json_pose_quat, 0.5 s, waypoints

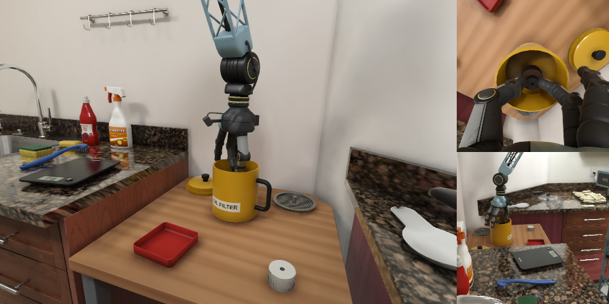R 550 -562 158, 4 1 -100, 95 30 4, 21, tips 0 -24 176, 30 94 176, 0 20 178, -30 95 176. Camera -112 -523 368, 97 -2 -25, -2 -100 3
{"arm": {"position": [0.550, -0.562, 0.158], "rotation": [0.015, 0.591, 0.807, 0.016], "gripper": 0.021, "thumb": [0.000, -0.024, 0.176], "index": [0.030, 0.094, 0.176], "middle": [0.000, 0.020, 0.178], "ring": [-0.030, 0.095, 0.176]}}

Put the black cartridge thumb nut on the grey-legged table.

{"arm": {"position": [0.550, -0.564, 0.158], "rotation": [0.003, 0.121, 0.992, 0.021], "gripper": 0.007, "thumb": [0.000, -0.013, 0.172], "middle": [0.000, 0.005, 0.172]}}
